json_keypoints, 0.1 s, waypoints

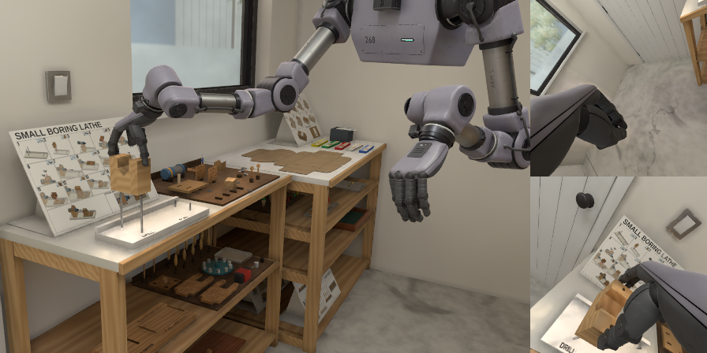R 651 -321 215, -2 -2 -100, 46 -89 0, 86, tips 15 -4 124, 25 98 125, 5 98 125, -12 43 56, -28 40 51. L 345 322 213, -3 16 -99, -100 5 4, 0, tips 15 -41 124, 21 -51 125, 5 -50 125, -11 -51 122, -29 -52 109. Base. Camera 1068 859 493, -56 -79 -25, -82 57 4
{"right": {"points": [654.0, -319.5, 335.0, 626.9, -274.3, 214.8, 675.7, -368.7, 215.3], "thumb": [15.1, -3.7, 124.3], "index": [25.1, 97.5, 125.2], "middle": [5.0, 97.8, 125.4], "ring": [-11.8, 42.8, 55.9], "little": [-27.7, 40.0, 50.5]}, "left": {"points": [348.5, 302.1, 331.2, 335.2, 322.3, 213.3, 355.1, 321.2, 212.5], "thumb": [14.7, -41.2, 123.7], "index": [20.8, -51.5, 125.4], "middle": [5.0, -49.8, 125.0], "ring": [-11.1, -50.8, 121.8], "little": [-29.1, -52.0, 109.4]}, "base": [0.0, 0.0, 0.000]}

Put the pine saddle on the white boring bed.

{"right": {"points": [653.9, -319.5, 315.0, 630.1, -280.5, 194.9, 672.5, -362.5, 195.3], "thumb": [17.4, 28.0, 124.4], "index": [24.2, 79.4, 126.9], "middle": [5.0, 83.4, 125.1], "ring": [-11.6, 42.0, 55.8], "little": [-27.3, 39.1, 51.3]}, "left": {"points": [347.5, 300.4, 331.3, 334.3, 321.2, 213.4, 354.3, 320.2, 212.7], "thumb": [15.2, -44.5, 122.2], "index": [20.8, -48.7, 124.5], "middle": [5.0, -49.6, 125.6], "ring": [-11.4, -50.7, 121.8], "little": [-29.1, -51.9, 109.4]}, "base": [-0.8, -0.3, 0.001]}
